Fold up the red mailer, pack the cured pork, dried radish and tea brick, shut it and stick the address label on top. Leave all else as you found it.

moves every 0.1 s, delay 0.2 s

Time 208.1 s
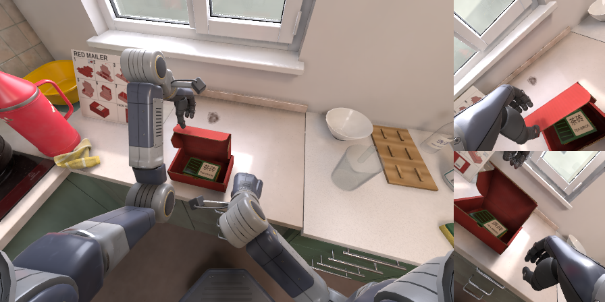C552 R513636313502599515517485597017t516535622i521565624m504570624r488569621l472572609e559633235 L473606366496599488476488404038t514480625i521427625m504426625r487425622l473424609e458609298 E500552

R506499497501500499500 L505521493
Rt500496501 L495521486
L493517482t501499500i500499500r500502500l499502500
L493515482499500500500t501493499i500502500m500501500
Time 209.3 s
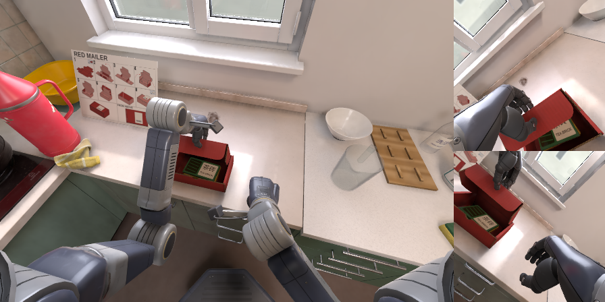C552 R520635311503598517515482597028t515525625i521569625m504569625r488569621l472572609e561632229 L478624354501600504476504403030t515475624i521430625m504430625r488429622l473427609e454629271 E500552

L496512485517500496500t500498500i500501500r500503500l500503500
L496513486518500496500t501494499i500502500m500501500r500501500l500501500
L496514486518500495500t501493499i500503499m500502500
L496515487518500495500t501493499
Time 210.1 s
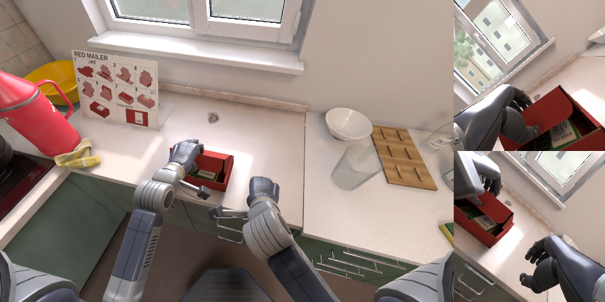C552 R520635311503598517515482597028t515525625i521569625m504569625r488569621l472572609e561632230 L475634345514582555480557420034t515478625i521429626m504429626r487430622l473431609e443631222 E500552

L498519491t500494499r500502499
L499514495495500501500
L499509498487501503500r500501500
L500505499483500504500r500499501
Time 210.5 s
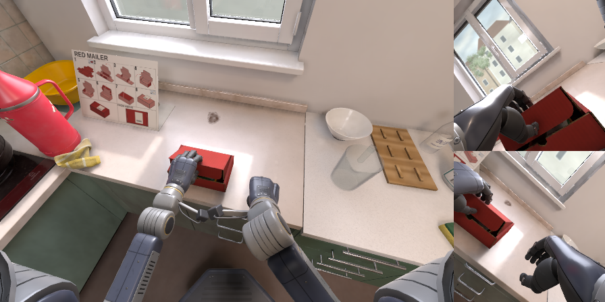C552 R520635311503598517515482597028t515525625i521569625m504569625r488569621l472572609e561632230 L474641341516574565482567428029t515475624i521431625m504431625r487432621l473433609e441628215 E500552

L500503499482500505500t500498500r500499500
L499503498482500505500t500501500i499500500
L499503498483500505500t500503500i500499500m500499500r500501499
L499506496484500504500t500504500i500497500m500498500r500499500l500498500
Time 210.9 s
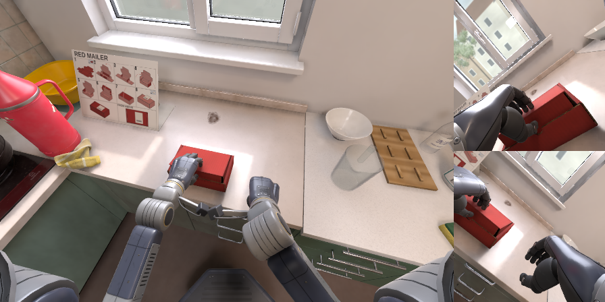C552 R520635311503598517515482597028t515525625i521569625m504569625r488569621l472572609e561632229 L474643340511589545478546414025t515472624i521433625m504431625r487431621l473433609e444631223 E500552

L499510495486500503500t500502500i501499500m500501500r500501500l500499500
L499512495488500503500t500502500i500499500m500501500r500498500l500498500
L499511496490500503500t500505501i500494500m500497500r500494500l500493500
L500507497t500506501m500495500r500493501l500490500
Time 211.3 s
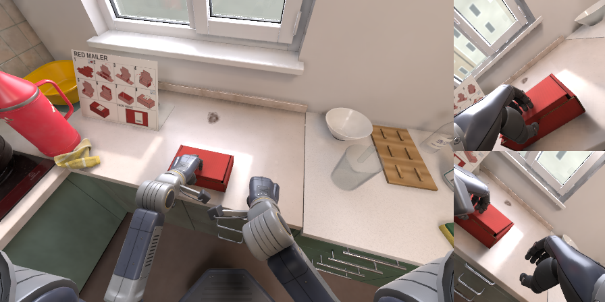C552 R520635311503598517515482597028t515525625i521569625m504569625r488569621l472572609e561632229 L473647338506597524476524406032t515476624i521430625m504428625r487432621l473432609e446633232 E500552

Li500495500m500495500
Li500496500m500495500
Lm500496501r500499500
hold
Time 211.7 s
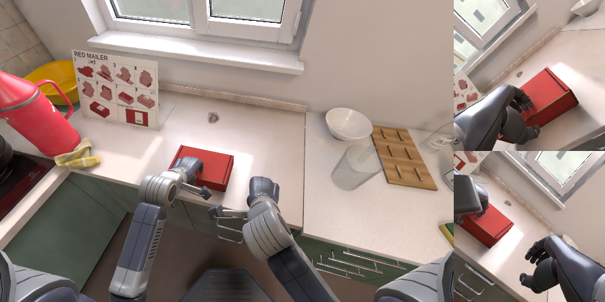C552 R520635311503598517515482597028t515525625i521569625m504569625r488569621l472572609e561632230 L473649337504598517476518405041t515481625i521425625m504424625r487425622l473422609e446633234 E500552

Li500497501
R500500500
R499500500 Li500500501
Li500501500m500499501
hold
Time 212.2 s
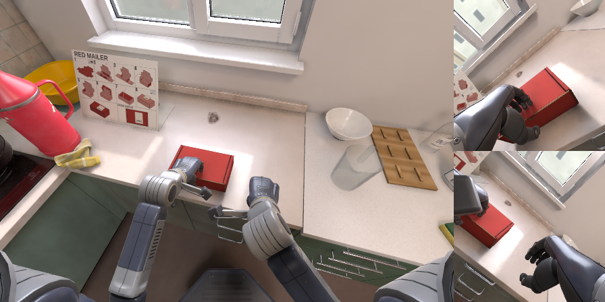C552 R520635312503598517515482597028t515525625i521569625m504569625r488569621l472572609e561632230 L473649337504598517476518405044t515482625i521423626m504422625r487424622l473422609e446633234 E500552

hold
L500490500t500502500i500499500m500497501r500498500l500498500
R500500499 L498481501499500500500
L485480500499503499500m500500499
L469485497498507499500m500502499
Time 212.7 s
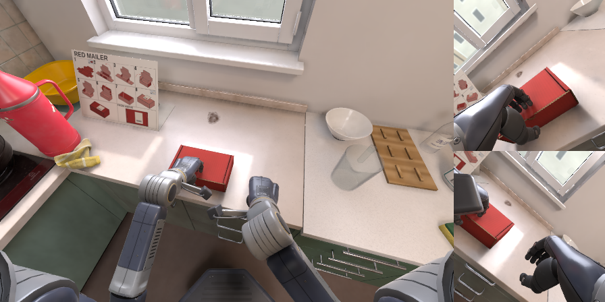C552 R520635311503598517515482597028t515525625i521569625m504569625r488569621l472572609e561632230 L473647337504598517476518405046t515483625i521423626m504421626r487423622l473421609e446634236 E500552

L462487496497510499500
R500498500501501500500 L462488493497509499500
R502494506505505497500 L465491481498502499500
R505489511510509494500 L470495468498496499500
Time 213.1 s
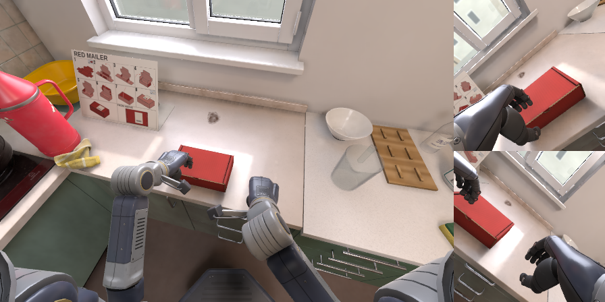C552 R520635311503598518516482597028t515525625i521569625m504569625r488569621l472572609e561632230 L460640336507599513466514407046t515484625i521422626m504422625r487422622l473420609e449634241 E500552

R506486513513510493500 L472497462498493499500
R505486515514510494500 L472496461498492499500
R503488517514511494500 L472496462498492499500
R500490518513511493500 L472497463498492499500
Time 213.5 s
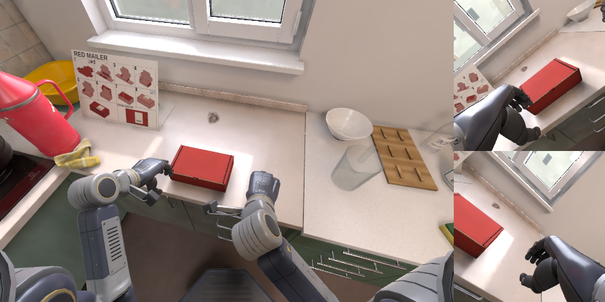C552 R522630317514594532526466590028t515525625i521569625m504569625r488569621l472571609e560633235 L446638322509599511472513405046t515484625i521422626m504422625r487422622l473420609e451633230 E500552

R496493519513511493500 L472497463498492499500
R493496519513511493500 L472497462498492499500
R490500518513511493500 L473497462498492499500
R487504516513510494500 L475497465498493499500
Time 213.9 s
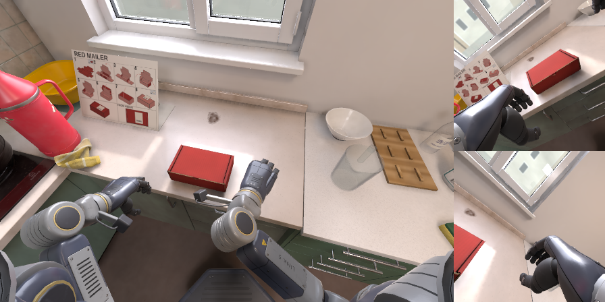C552 R522626326530584546535446576028t515525625i521569625m504569625r488569621l472571609e555634246 L434636305509599510484511402046t515484625i521422626m504422625r487422622l473420609e457630220 E500552

R484508514513510494500 L484498478498496500500
R482510512513511493500
R481511511513511493500
R483511510512510494500
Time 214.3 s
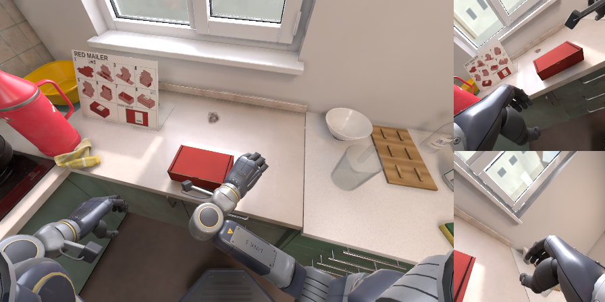C552 R516628334546569556540428557028t515525625i521569625m504569625r488569621l472571609e549633258 L425635293509599508492509401046t515484625i521422626m504422625r487422622l473420609e461629219 E500552

R490507505507506497500
hold
R501500498500500500500
hold
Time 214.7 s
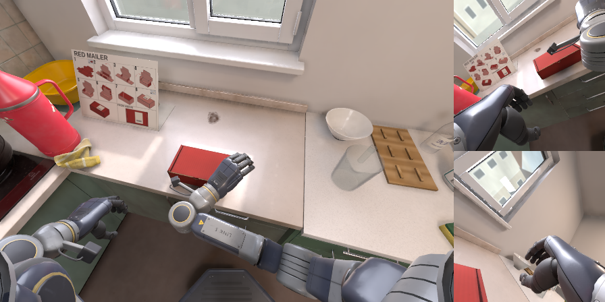C552 R511631337558557559540418540028t515525625i521569625m504569625r488569621l472571609e542630265 L426635293509599508492509401046t515484625i521422626m504422625r487422622l473420609e461629219 E500552

hold
hold
hold
L500500499
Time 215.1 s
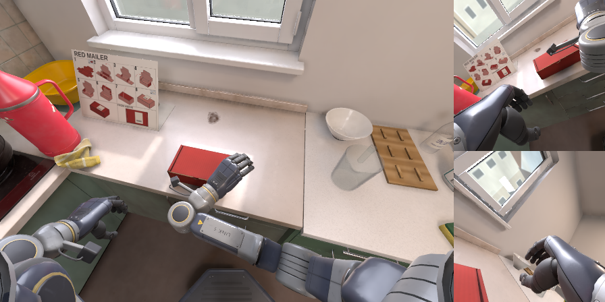C552 R511631337558557559540418541028t515525625i521569625m504569625r488569621l472571609e542630265 L425635293509599508492508401046t515484625i521422626m504422625r487422622l473420609e461629219 E500552

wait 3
B500501502
B499504507
B497509513
B495514520
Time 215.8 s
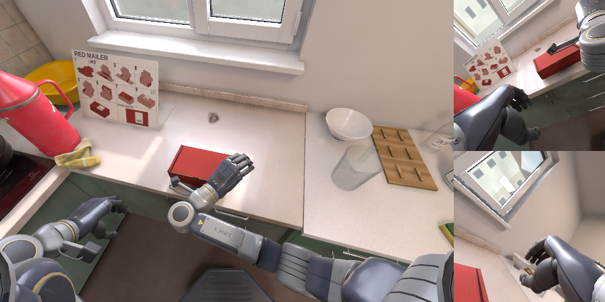C552 R511631337557557558540418541028t515525625i521569625m504569625r488569621l472571609e541630265 L425636293509599508492508401046t515484625i521422626m504422625r487422622l473420609e460629219 E500552

B493518528
B492523535
B490527541
B489530547
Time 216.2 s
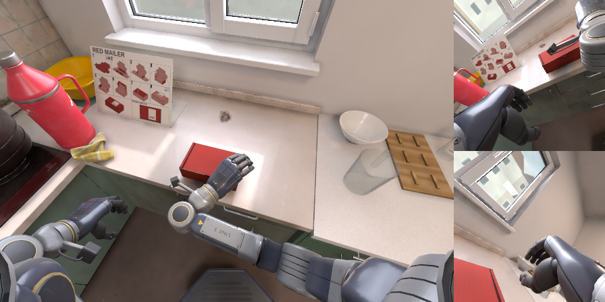C552 R511631337557557559540418541028t515525625i521569625m504569625r488569621l472571609e540630265 L425635293509599508492508401046t515484625i521422626m504422625r487422622l473420609e459629218 E500552

B487534553
B486538559
B484541564
B483543568
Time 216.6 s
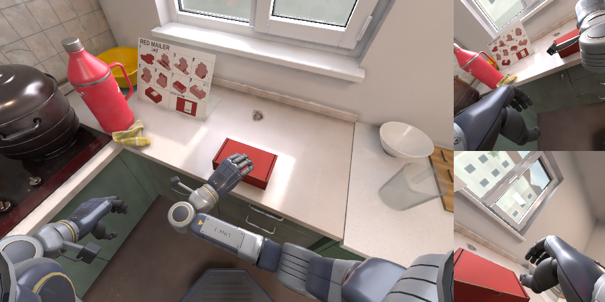C552 R510631337557557558540418541028t515525625i521569625m504569625r488569621l472571609e538630265 L425635293509599508492508401046t515484625i521422626m504422625r487422622l473420609e458629217 E500552

B481545571
B481547574
B480550577
B479551580
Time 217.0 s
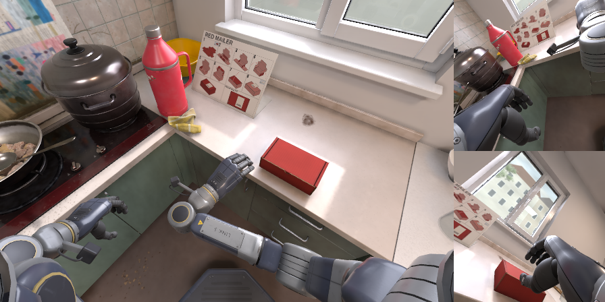C552 R511631337558557558540418541028t515525625i521569625m504569625r488569621l472571609e538630265 L425636293509599508492508401046t515484625i521422626m504422625r487422622l473420609e458629216 E500552

B479552581
L500499498 B479552582
B478552582
B478552582
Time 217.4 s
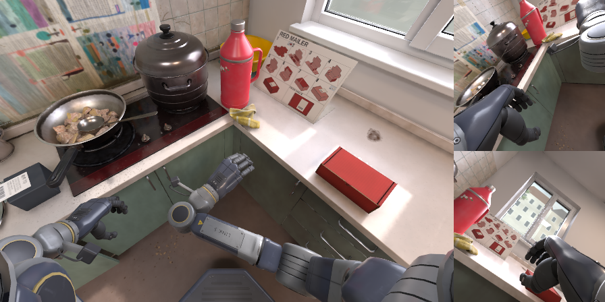C552 R511631337558557558540418541028t515525625i521569625m504569625r488569621l472571609e538630265 L425636293509599508492508401046t515484625i521422626m504422625r487422622l473420609e458629216 E500552

B479551581
B480550579
B480549576
B481547574
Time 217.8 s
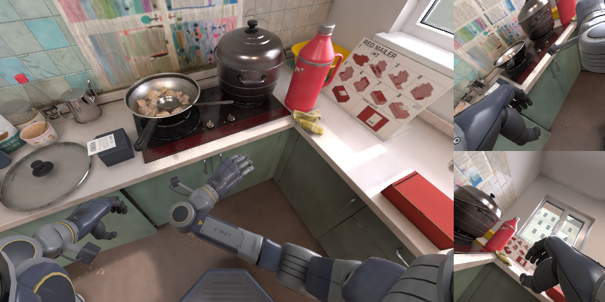C552 R511631337558557558540418541028t515525625i521569625m504569625r488569621l472571609e539630265 L425636293509599508492509401046t515484625i521422626m504422625r487422622l473420609e459629217 E500552

B482544570
B484542566
B485540562
B486536557
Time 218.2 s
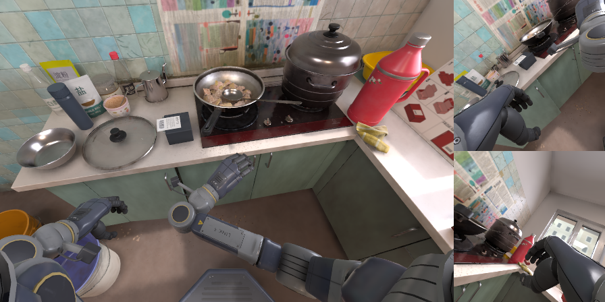C552 R511631337558557558540418541028t515525625i521569625m504569625r488569621l472571609e540630266 L426636293509599508492509401046t515484625i521422626m504422625r487422622l473420609e459629217 E500552

B487533551
R502499499 B489529545
B491525539
B493521532
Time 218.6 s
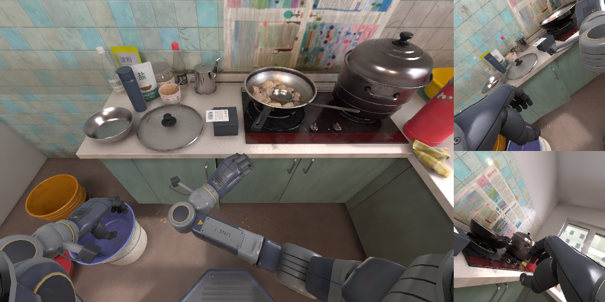C552 R511631337558557558540418541028t515525625i521569625m504569625r488569621l472571609e541630266 L426636293509599508492509401046t515484625i521422626m504422625r487422622l473420609e460629218 E500552

B494517525
B496512518
B498507512
hold
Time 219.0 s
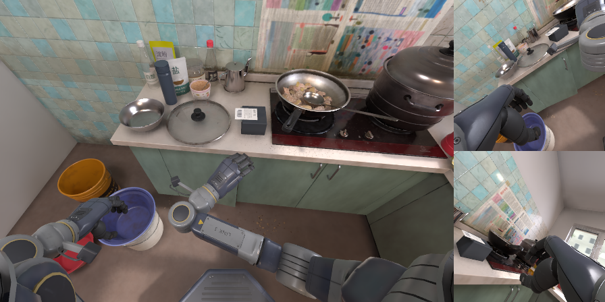C552 R511631337558557558540418541028t515525625i521569625m504569625r488569621l472571609e542630266 L426636293509599508492509401046t515484625i521422626m504422625r487422622l473420609e461629219 E500552

B506501500
B516502499
B527504500
B538505500
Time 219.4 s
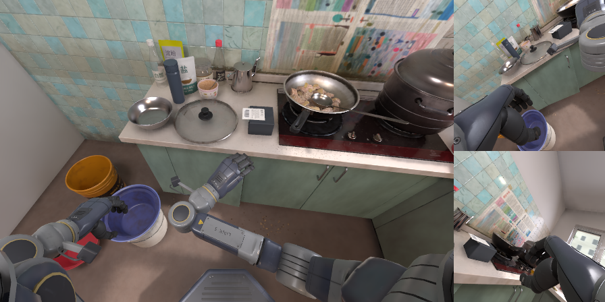C552 R511631338557557559540418540028t515525625i521569625m504569625r488569621l472571609e542630268 L425635294509599508492509401046t515484625i521422626m504422625r487422622l473420609e460629222 E500552

B547507499
B552508499
B556508500
B557508500
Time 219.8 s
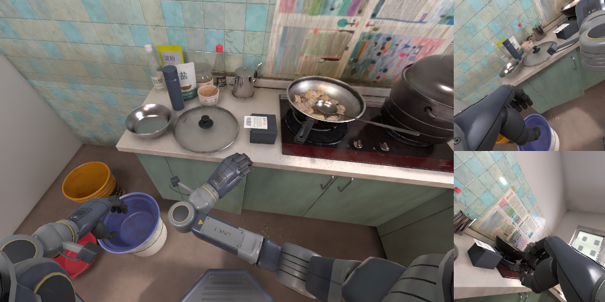C552 R511631338557557559540418541028t515525625i521569625m504569625r488569621l472571609e542630269 L425635294509599508492509401046t515484625i521422626m504422625r487422622l473420609e460629223 E500552

B556508499
B553507499
B548507500
B541506500
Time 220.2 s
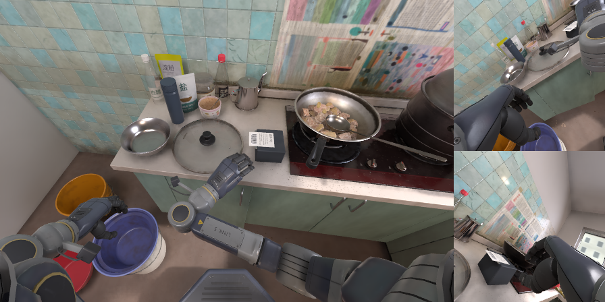C552 R511631337557557558540418541028t515525625i521569625m504569625r488569621l472571609e542630268 L425636293509599508492508401046t515484625i521422626m504422625r487422622l473420609e460629222 E500552

B531504500
B520503500
B509502500
hold
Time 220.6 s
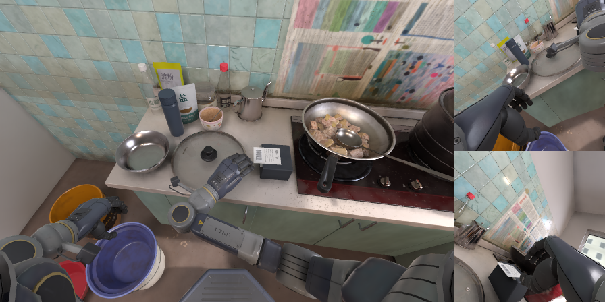C552 R511631336558557558540418541028t515525625i521569625m504569625r488569621l472571609e543630264 L425636292509599507492508401046t515484625i521422626m504422625r487422622l473420609e461629218 E500552

hold
hold
hold
hold
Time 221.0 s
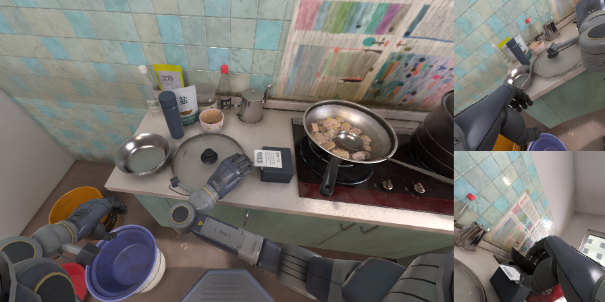C552 R511631337557557559540418541028t515525625i521569625m504569625r488569621l472571609e542630266 L425635293509599508492509401046t515484625i521422626m504422625r487422622l473420609e461629220 E500552

hold
hold
hold
hold
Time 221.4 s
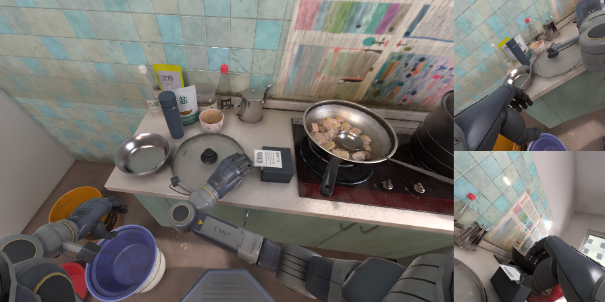C552 R511631337558557558540418541028t515525625i521569625m504569625r488569621l472571609e542630265 L425636293509599508492508401046t515484625i521422626m504422625r487422622l473420609e461629219 E500552

R511515507502500498500
R522530515505499495500
R526534518506499494500
R524531517505499495500
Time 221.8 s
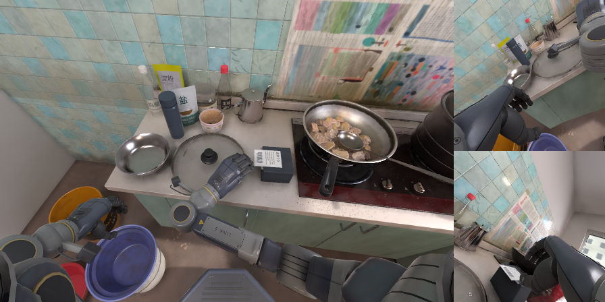C552 R514636340559554560538416539028t515525625i521569625m504569625r488569621l472571609e545631264 L425636293509599508492509401046t515484625i521422626m504422625r487422622l473420609e461629219 E500552

R520519515
R516507513501500500500
R514501512501500500500
R512500511
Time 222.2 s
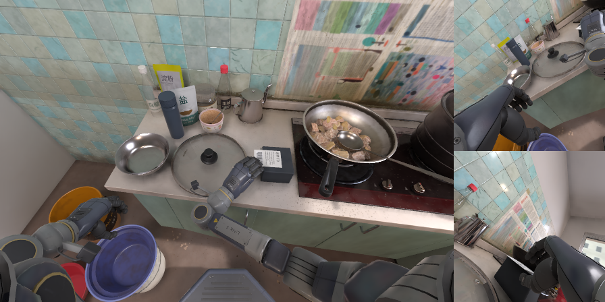C552 R523646348561547563533412534028t515525625i521569625m504569625r488569621l472571609e547632263 L425636293509599508492509401046t515484625i521422626m504422625r487422622l473420609e461629219 E500552

R508500507
hold
hold
Rt500505500i500497500m500496500r500496500l500496500
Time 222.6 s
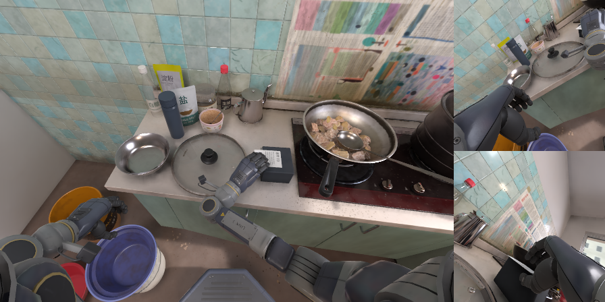C552 R528647352561547564532412534028t515525625i521569625m504569625r488569621l472571609e548632263 L425636293509599508492509401046t515484625i521422626m504422625r487422622l473420609e461629219 E500552

Rt500506500i500496500m500495500l500495500
Rt500506500i500496500m500495500r500495500l500495500
Rt500505500i500496500m500495500r500495500l500495500
Rt500505500i500496500m500495500r500495500l500495500
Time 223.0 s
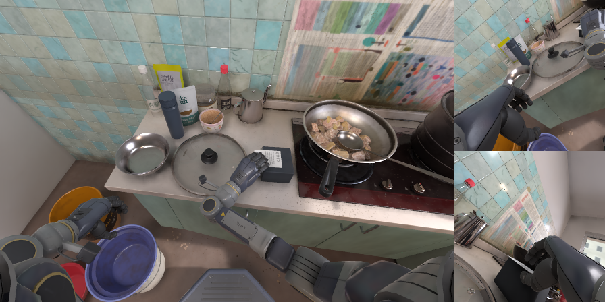C552 R528647352561547564532412534019t515531625i521565625m504564625r488565621l472567609e548632263 L425636293509599508492509401046t515484625i521422626m504422625r487422622l473420609e461629219 E500552

Rt500505500i500495500m500495500r500495500l500495500
Rt500505500i500495500m500495500r500495500l500495500
Rt500505500i500495500m500495500r500495500l500495500
Rt500505500i500495500m500495500r500495500l500495500
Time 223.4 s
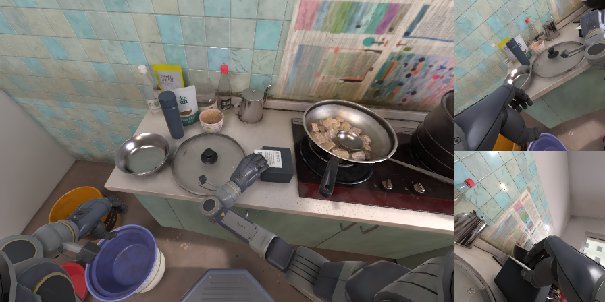C552 R528647352561547564532412534007t515537625i521559625m504558625r488558622l472560609e548632263 L425636293509599508492509401046t515484625i521422626m504422625r487422622l473420609e461629219 E500552

Rt500505500i500495500m500495500r500495500l500495500
Ri500495500m500496500l500496500
R501495499t500504499i500499499m500499499r500495500l500495500
R501490500t500508497i500497498m500498498
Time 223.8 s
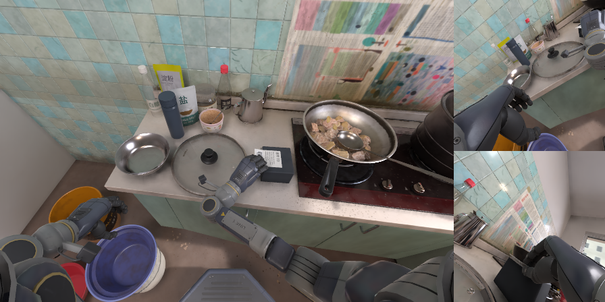C552 R527647352561547564532412534000t515540625i521555626m504554626r488552622l472554609e549632263 L425636293509599508492509401046t515484625i521422626m504422625r487422622l473420609e461629219 E500552

R500487500t501513495i499496498m500497498
R500484499i499494497r500498499
R499482499t501510496i499494498
R500481498t501507497i500495498m500498499
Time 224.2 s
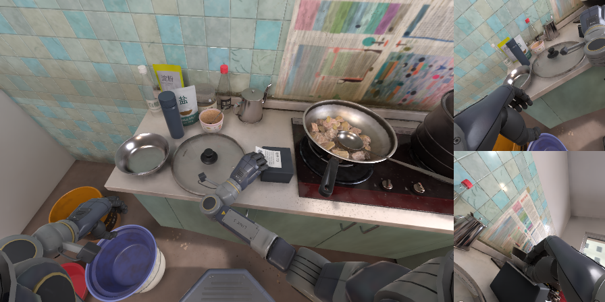C552 R528641352561547564533412534000t515542624i521555625m504553625r488549622l472551609e549632262 L425636293509599508492509401046t515484625i521422626m504422625r487422622l473420609e461629219 E500552

R498479496t501507498
R494476493
R492474491
R493476491
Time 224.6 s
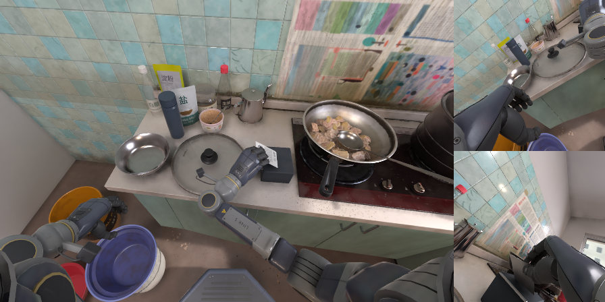C552 R526632351561547564533412534000t515542624i521555625m504552625r488549622l472551609e549632262 L425636293509599508492509401046t515484625i521422626m504422625r487422622l473420609e461629219 E500552

R496485494
Rt501509497
hold
Ri500494498
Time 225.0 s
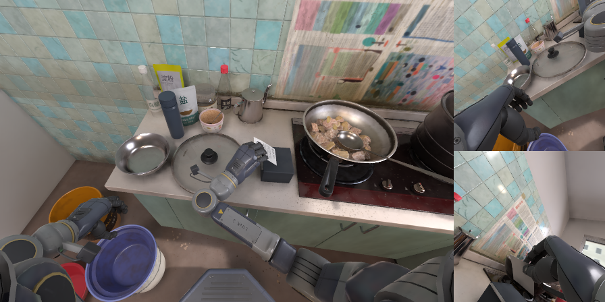C552 R524625348561547564532412534000t515542624i521555625m504552625r488549622l472551609e549632262 L425636293509599508492509401046t515484625i521422626m504422625r487422622l473420609e461629219 E500552

R501499499500499500500
R499495496497493501500
R498490492495487503500t501510496
R499488489494485503500
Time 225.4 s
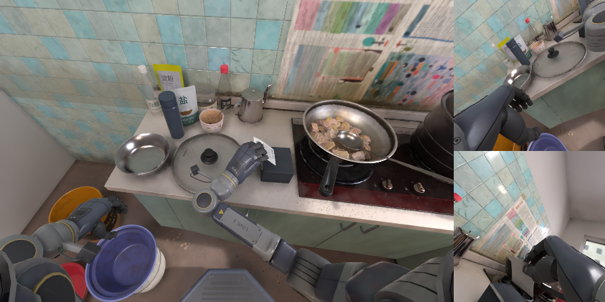C552 R524625348558548565531413537000t515542624i521555625m504552625r488549622l472551609e550632260 L425636293509599508492508401046t515484625i521422626m504422625r487422622l473420609e461629219 E500552

R499488490494484503500i499493498m500498499
R498488490495484503500t500511496
R498489490495484503500
R498490490495484503500
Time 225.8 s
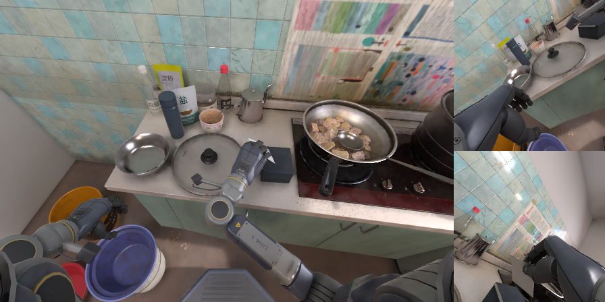C552 R522620344539557572525418552000t515542624i521555625m504552625r488549622l472551609e555634246 L425636293509599508492508401046t515484625i521422626m504422625r487422622l473420609e461629219 E500552

R498490489494484503500
R498491489494484503500
R497492489495484503500
R496494488495484503500
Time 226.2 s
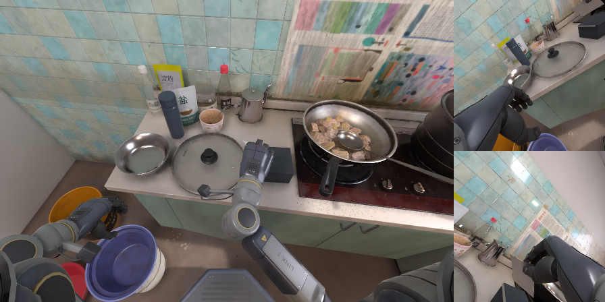C552 R520616340518566573514425564000t515542624i521555625m504552625r488549622l472551609e558633233 L425636293509599508492509401046t515484625i521422626m504422625r487422622l473420609e461629219 E500552

R496495487494484503500
R497497488494484503500
R497499488494485503500
R496501488494485503500
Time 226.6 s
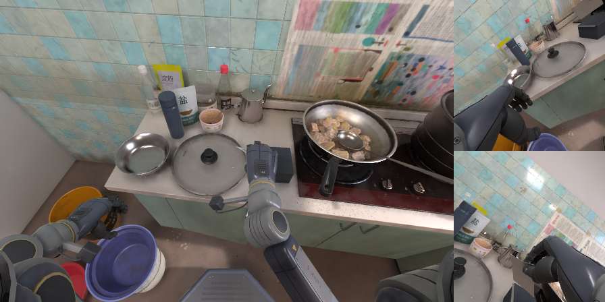C552 R517614335497572569500431573000t515542624i521555625m504552625r488549622l472551609e560631223 L425635293509599508492509401046t515484625i521422626m504422625r487422622l473420609e461629219 E500552

R495502489494484503500
R496504489494484503500
R496506490494484503500
R496507491494484504500
